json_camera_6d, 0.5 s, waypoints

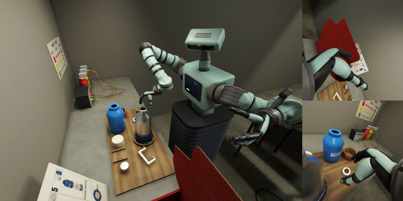R -42 27 902, -28 93 24, -78 -36 50, 60, tips 13 3 104, 18 76 105, 3 76 105. L 250 69 415, -98 -18 12, 22 -83 52, 81, tips 13 10 103, 18 -89 104, 3 -89 105. Base. Camera 707, 1 -84 -54
{"right": {"position": [-0.042, 0.027, 0.902], "rotation": [-0.555, 0.051, -0.831, -0.784, -0.365, 0.502], "gripper": 0.060, "thumb": [0.013, 0.003, 0.104], "index": [0.018, 0.076, 0.105], "middle": [0.003, 0.076, 0.105]}, "left": {"position": [0.250, 0.069, 0.415], "rotation": [-0.006, -0.529, -0.849, 0.218, -0.829, 0.515], "gripper": 0.081, "thumb": [0.013, 0.010, 0.103], "index": [0.018, -0.089, 0.104], "middle": [0.003, -0.089, 0.105]}, "base": [0.000, 0.000, 0.000]}

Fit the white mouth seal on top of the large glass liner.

{"right": {"position": [-0.092, 0.061, 0.973], "rotation": [-0.172, 0.450, -0.877, -0.985, -0.106, 0.139], "gripper": 0.060, "thumb": [0.013, 0.004, 0.104], "index": [0.018, 0.076, 0.105], "middle": [0.003, 0.076, 0.105]}, "left": {"position": [0.250, 0.069, 0.415], "rotation": [-0.005, -0.529, -0.848, 0.217, -0.829, 0.516], "gripper": 0.081, "thumb": [0.013, 0.010, 0.103], "index": [0.018, -0.089, 0.104], "middle": [0.003, -0.089, 0.105]}, "base": [0.000, 0.000, 0.000]}
